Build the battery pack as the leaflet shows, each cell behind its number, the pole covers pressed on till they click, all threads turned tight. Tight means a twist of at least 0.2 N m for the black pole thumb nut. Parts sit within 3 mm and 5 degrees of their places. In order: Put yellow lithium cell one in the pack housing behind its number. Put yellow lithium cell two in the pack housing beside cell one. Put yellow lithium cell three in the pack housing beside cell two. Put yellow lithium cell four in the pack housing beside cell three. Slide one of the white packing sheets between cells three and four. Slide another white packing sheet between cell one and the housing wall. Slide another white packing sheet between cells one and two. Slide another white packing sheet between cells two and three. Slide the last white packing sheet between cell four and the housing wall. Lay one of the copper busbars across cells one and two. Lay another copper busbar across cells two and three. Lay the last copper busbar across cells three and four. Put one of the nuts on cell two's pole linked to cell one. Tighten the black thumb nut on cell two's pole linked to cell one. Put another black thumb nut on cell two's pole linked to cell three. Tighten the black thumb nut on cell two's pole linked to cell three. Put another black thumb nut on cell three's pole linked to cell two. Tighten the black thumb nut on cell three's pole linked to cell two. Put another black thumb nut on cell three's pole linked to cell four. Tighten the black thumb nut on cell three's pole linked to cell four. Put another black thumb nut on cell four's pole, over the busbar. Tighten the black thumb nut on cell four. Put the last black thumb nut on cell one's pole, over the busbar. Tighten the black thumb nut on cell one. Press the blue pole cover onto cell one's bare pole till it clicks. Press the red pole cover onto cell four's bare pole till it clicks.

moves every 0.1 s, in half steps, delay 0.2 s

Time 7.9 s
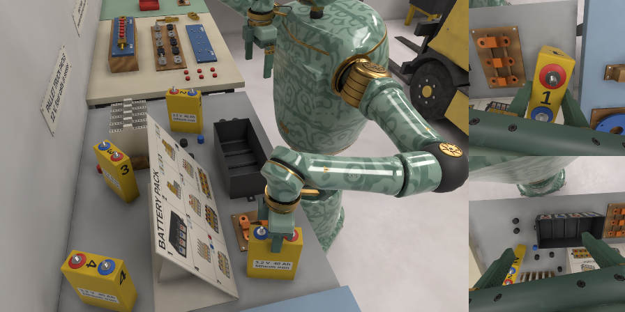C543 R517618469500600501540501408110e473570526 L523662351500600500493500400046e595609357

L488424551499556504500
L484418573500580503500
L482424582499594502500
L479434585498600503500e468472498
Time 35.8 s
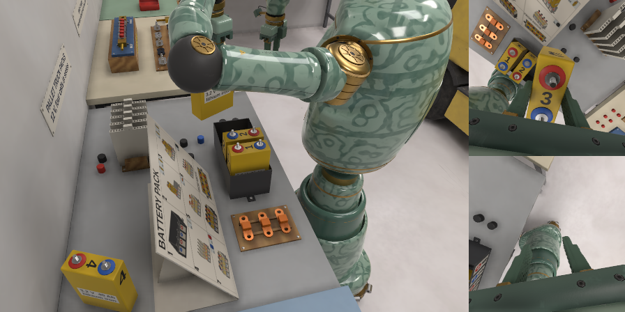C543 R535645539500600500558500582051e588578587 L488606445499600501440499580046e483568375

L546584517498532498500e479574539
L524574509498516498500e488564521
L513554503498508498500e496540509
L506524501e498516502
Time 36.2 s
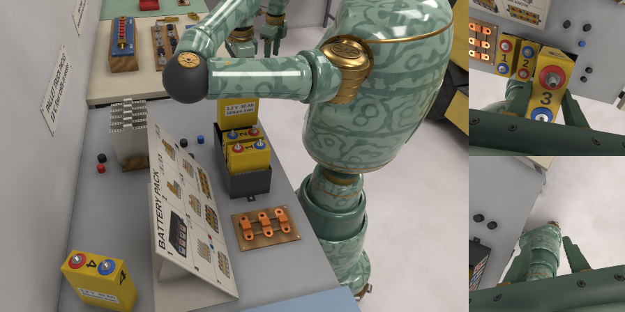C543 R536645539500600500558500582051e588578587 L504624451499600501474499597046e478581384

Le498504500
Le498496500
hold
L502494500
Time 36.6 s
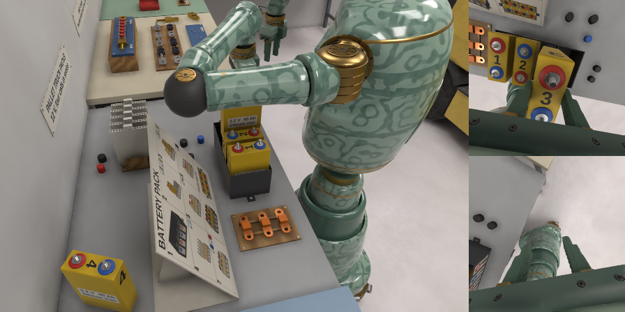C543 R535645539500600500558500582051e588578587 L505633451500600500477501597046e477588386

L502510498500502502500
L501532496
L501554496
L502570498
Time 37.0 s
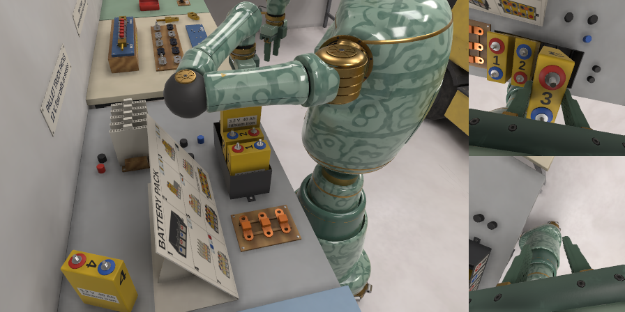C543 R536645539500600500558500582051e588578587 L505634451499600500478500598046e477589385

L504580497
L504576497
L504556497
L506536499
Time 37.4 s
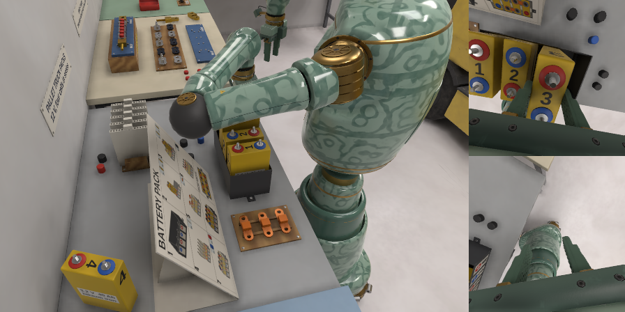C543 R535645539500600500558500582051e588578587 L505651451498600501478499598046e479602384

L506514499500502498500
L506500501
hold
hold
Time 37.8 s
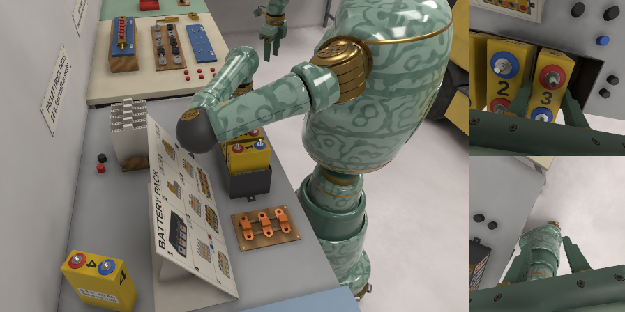C543 R535645539500600500558500582051e588578587 L504660451499600500478500598046e481609382

L508506500500502498510
L508506498500502498505
hold
hold
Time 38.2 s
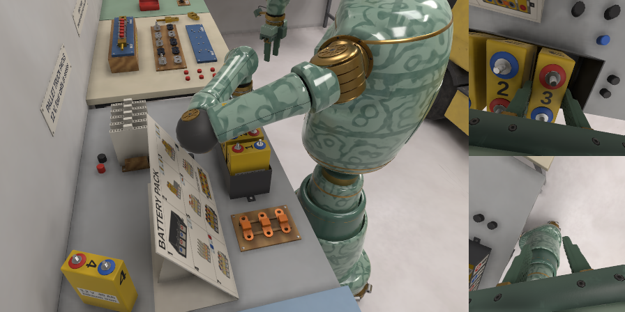C543 R536645539500600500558500582051e588578587 L505661451500600500478500598056e481609383

L502484500
L502458500
L502430500
L502408500
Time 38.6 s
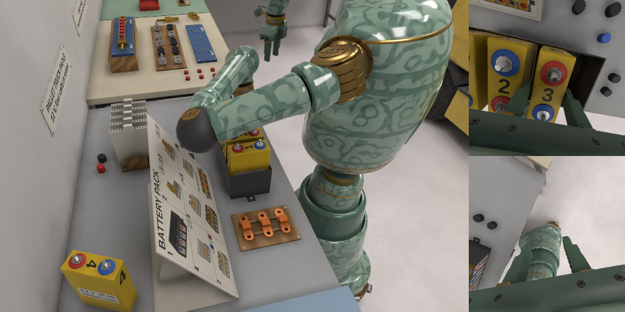C543 R536645539500600500558500582051e588578587 L505659451500600500479500598051e481609383

L502408500
L502424498
L502450498
L500478500
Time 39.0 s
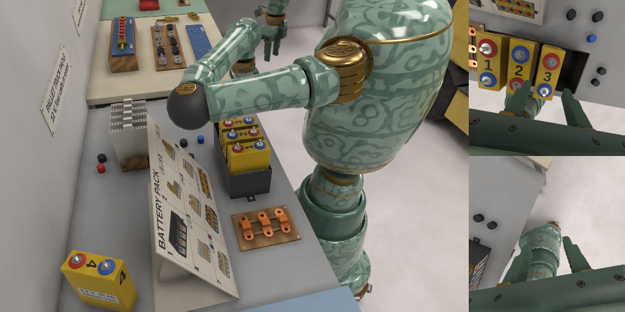C543 R536645539500600500558500582051e588578587 L505640451500600500479500598051e478595384

hold
hold
hold
hold
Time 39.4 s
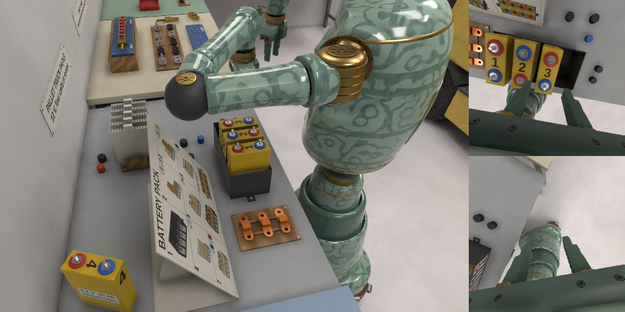C543 R536645539500600500558500582051e588578587 L505636451500600500479500598051e478589384

B499501500
B495505499
B487512498
L503498495 B481518497
B480519497
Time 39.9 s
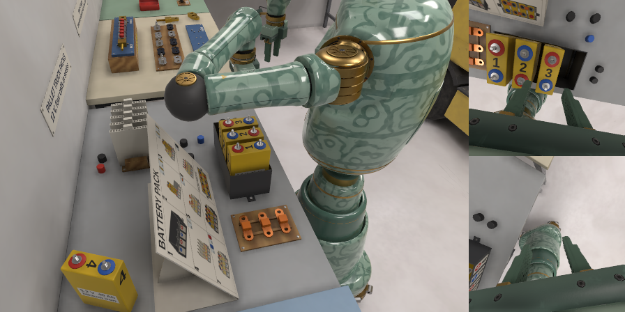C543 R536646537500600500558500581051e589578586 L506636450500600499479501598051e478589384

B486514497
hold
hold
hold
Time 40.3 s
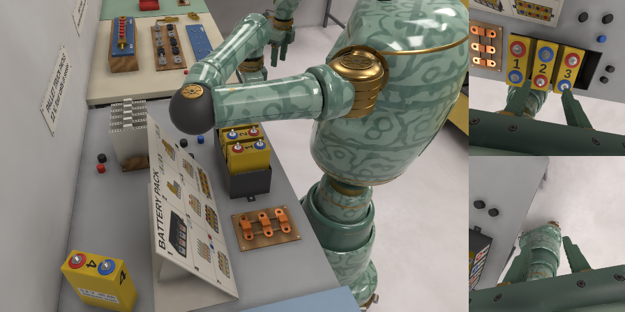C543 R541645527500600500559500581051e593578577 L510636439500600500480500598051e481589375

hold
hold
hold
hold
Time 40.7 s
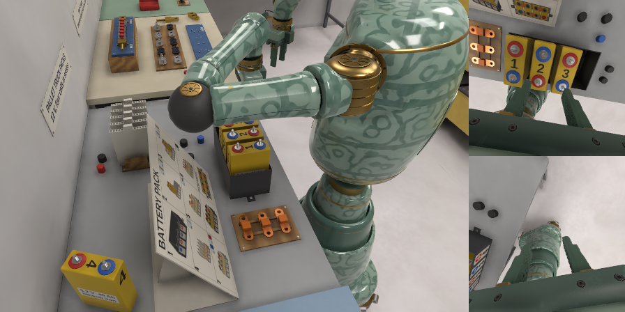C543 R540645529500600500559500581051e593578577 L509636441500600500480500598051e481589375

hold
hold
L484494473500502500513
L462488447500506500500
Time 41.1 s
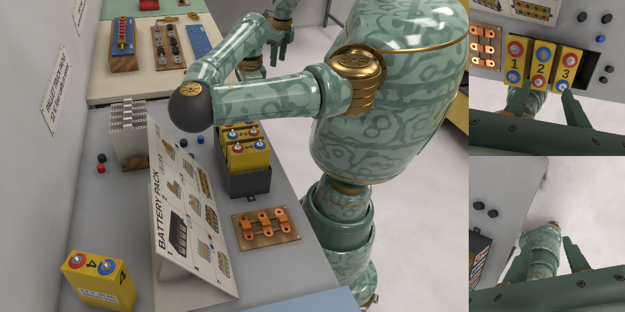C543 R540645528500600500559500581051e593578577 L509636441500600500480500598051e481589375

L444482420500508500500
L432478404500510500500
L427476397500512500500
L427476397500512500500
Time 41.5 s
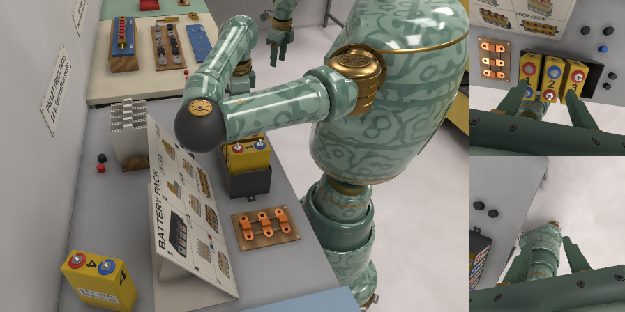C543 R540645528500600500559500581051e593578577 L500633428500600500485500599064e485589361

L424476395498510500500
L424476396498510500500
L424476396498512500500
L424478396500512500500
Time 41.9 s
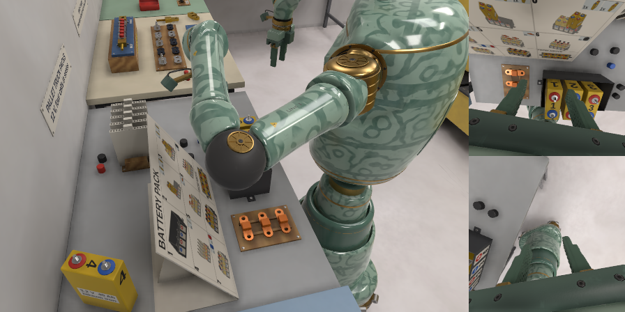C543 R541645528500600500559500581051e594578577 L483628405500600500493500600064e500588339

L424482396500512502500
L424486396498512502500
L422492394498510502500
L422498396498510500500
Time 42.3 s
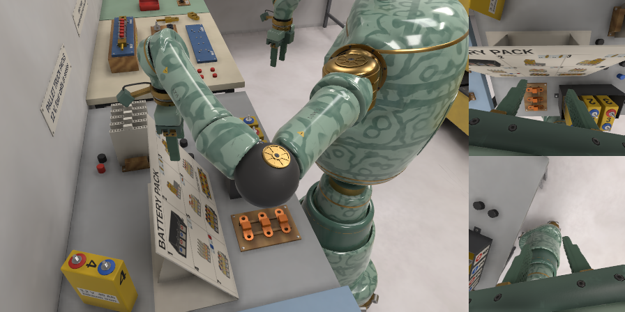C543 R540645528500600500559500581051e593578577 L467624383500600501502499600064e511586329

L422506396498512500500
L422516396498512502500
L426534401498510502500
L431552406498510502500
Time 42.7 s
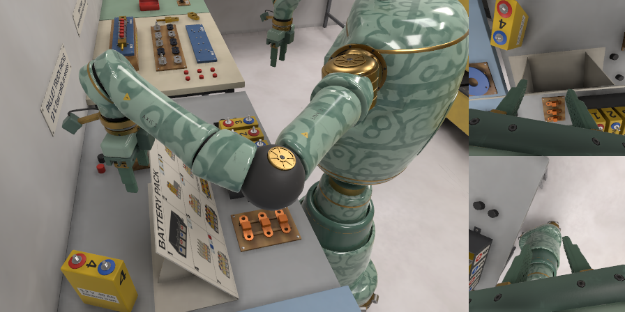C543 R540645528500600500559500581051e593578577 L450624360501600501511499599064e513586328

L434566412498510502500
L438572421498508502500
L452562437498506502500
L466546456498504502500
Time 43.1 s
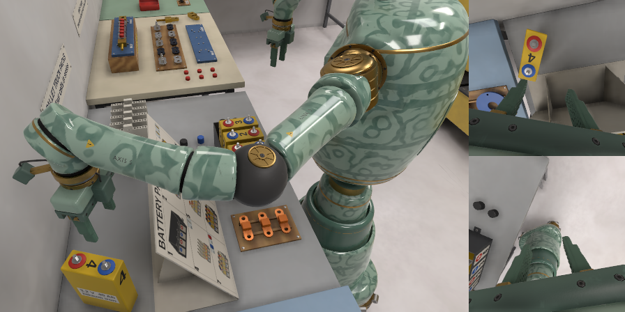C543 R540645528500600500559500581051e593578577 L435636340501600501518499598064e508589332

L481524478
hold
hold
hold
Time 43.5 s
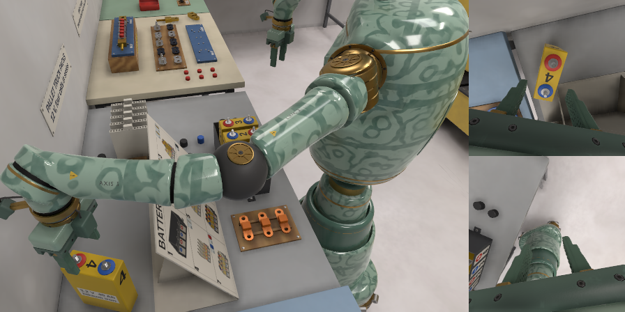C543 R540645528500600500559500581051e593578577 L429644331501600501520499598064e501592338

hold
hold
L498500502
hold
hold
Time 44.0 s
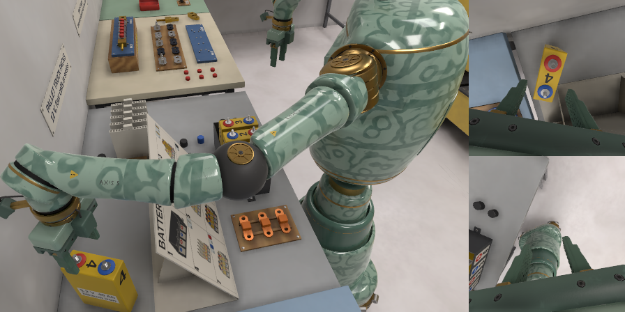C543 R540645528500600500559500581051e593578577 L429644331500600500520500598064e501593338

hold
L502522502500502500500
L503546503
L502556502e504512499
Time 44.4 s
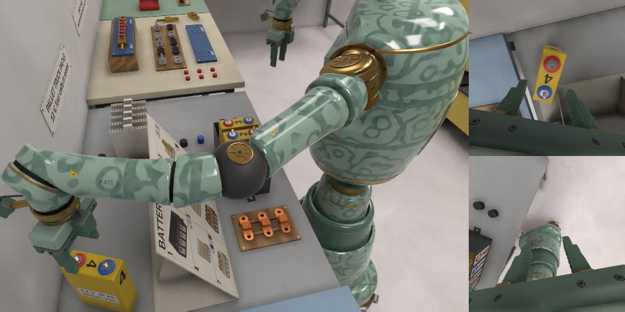C543 R540645528500600500559500581051e593578576 L429644332500600500520500598064e501593338

L500556500e498510502
L500552500
L500544500
L500524500
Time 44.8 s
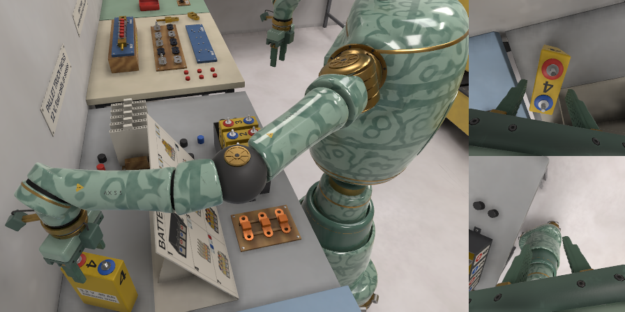C543 R540645528500600500559500581051e593578577 L429656332500600500521500598064e501595338

hold
L502500500
hold
L500498500500500500460
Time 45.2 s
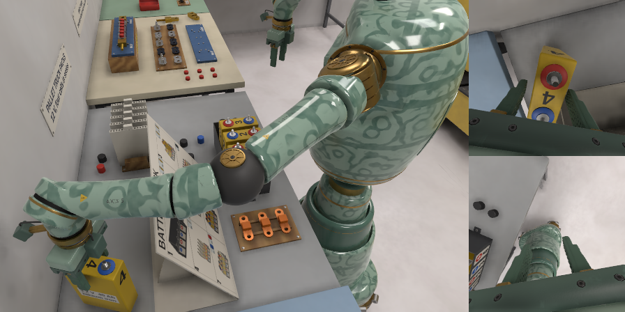C543 R540645528500600500559500581051e593578577 L429662332500600500521500598064e501597339

L500498500500500500460
L500498500500500500460
L502500500500500500490
L502494500502500500490
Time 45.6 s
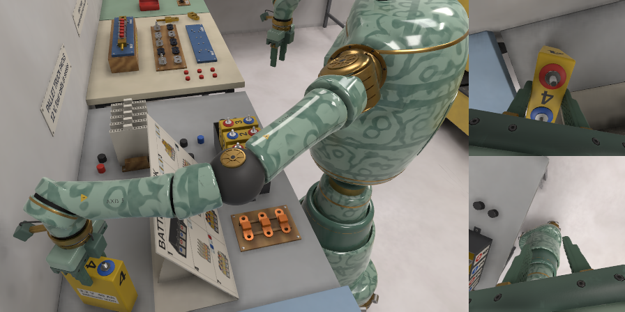C543 R540645528500600500559500581051e593578577 L429662332500600500521500598045e501597339

L502468502502498500490
L505434505
L507394513500492502500
L512360520501486504500
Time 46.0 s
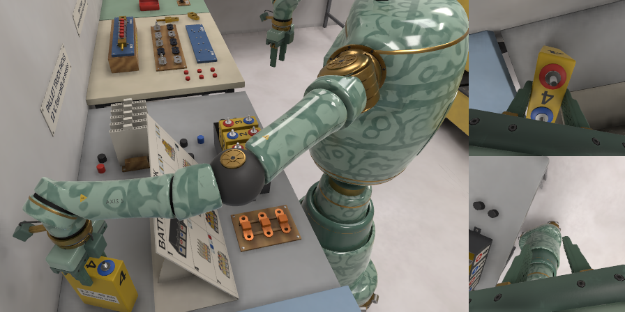C543 R540645528500600500559500581051e593578577 L429661332501600500521499598046e501597339

L513350524501484504500
L513358524501482504500
L513364524501480504500
L514364526499480506500
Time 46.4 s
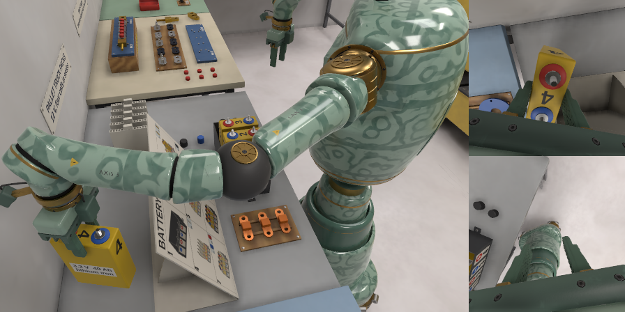C543 R540645528500600500559500581051e593578577 L432636336502600500512499599046e502590336

L515364530499480506500
L515368534501478506500
L520384545501468506500
L531402559499458506500
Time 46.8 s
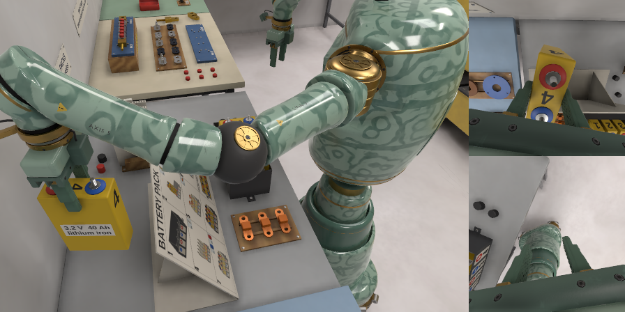C543 R540645528500600500559500581051e593578577 L435609341503600500497500600046e500582339

L545428578501442504500
L556454600501424504500
L563474613500414502500
L566484617502412502500
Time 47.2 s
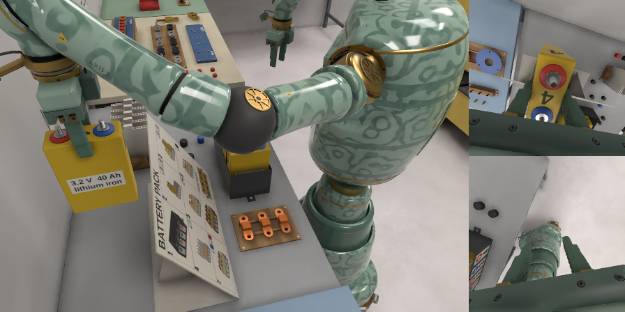C543 R540645528500600500559500581051e593578577 L441591353501600500465501594046e504568339

L566486617502412500500
L566488617500412500500
L566488617500412500500e497462523
L566492617500412500500e484474530
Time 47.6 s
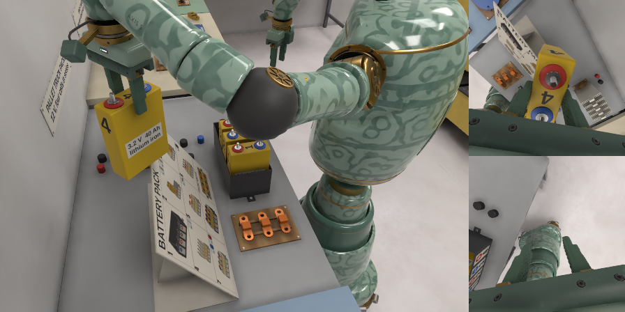C543 R540645528500600500559500581051e593578577 L454589378500600500415500553046e509560337

L564502615502414500500e475478538
L564510615502414500500e471478545
L565518613500414498500e467478554
L565524613500416498500
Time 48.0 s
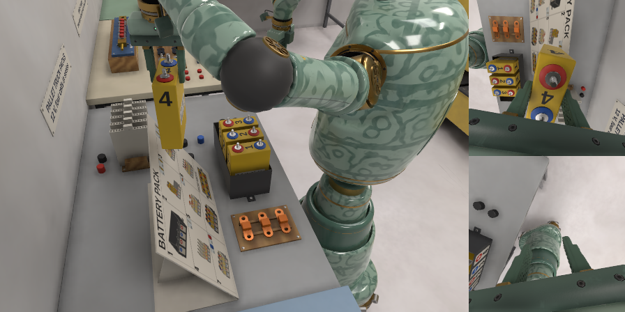C543 R540645528500600500559500581051e593578576 L467591402499600500401499489046e506554343

L563526611500416500500
L562526609500416500500e482452586
L564526609500416498500e482458596
L565528611500416498500e492452608
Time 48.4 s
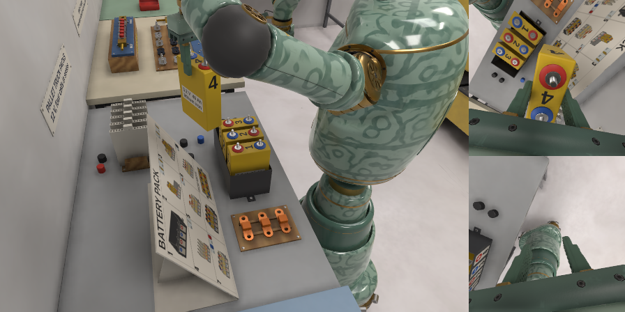C543 R540645528500600500559500581051e593578576 L480598427499600500427500432046e500547356

L562526609500416500500e500454615
L559524606500420500500e502466616
L549532588500434500500e506478603
L536546564500450500500e506490585
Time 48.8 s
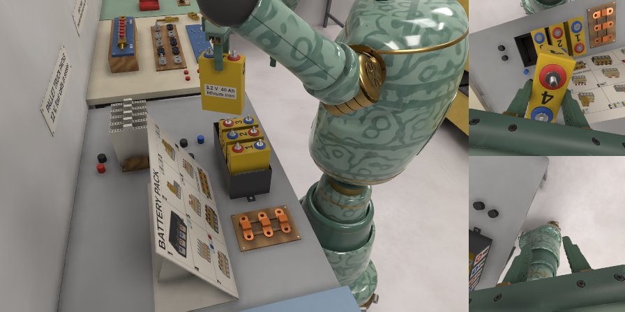C543 R540645528500600500559500581051e593578577 L493607450500600500482500402046e497538379

L522560536500470500500e496506560
L509570514500488500500e484524542
L502566502e482528528
L500556498e484526522
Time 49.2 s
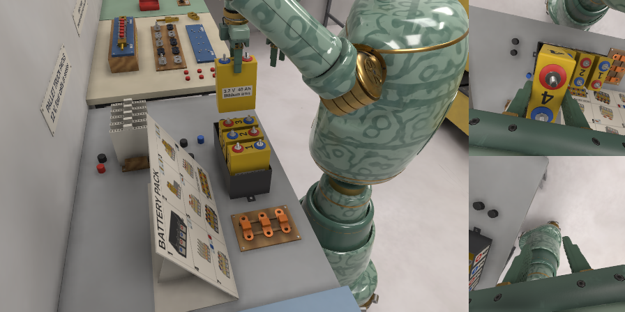C543 R540645529500600500559500581051e593578576 L501619465500600500520500402046e497537397

L502532500e491516514
Le499504506
hold
hold
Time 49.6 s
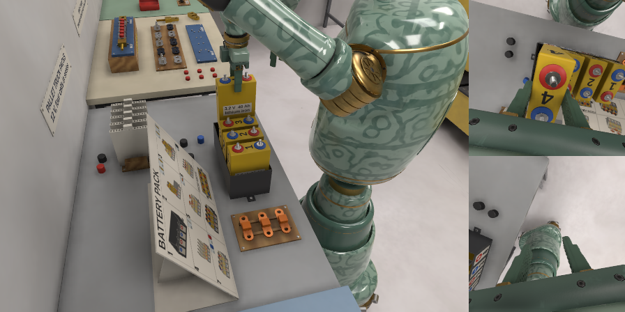C543 R540645528500600500559500581051e593578576 L502633465500600500521500402046e493543402

hold
hold
hold
L503490497
hold
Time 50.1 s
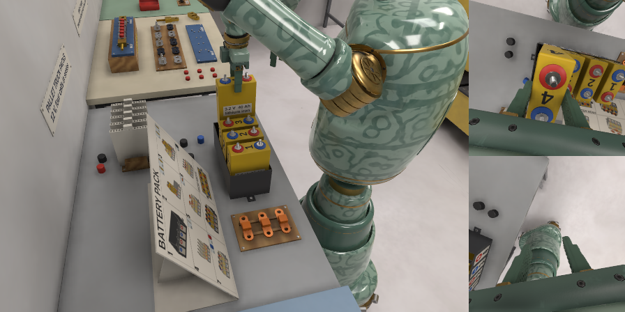C543 R540645528500600500559500581051e593578577 L502633465500600500521500402046e493543402

hold
hold
L498510500498498502500
L492530500499496504500
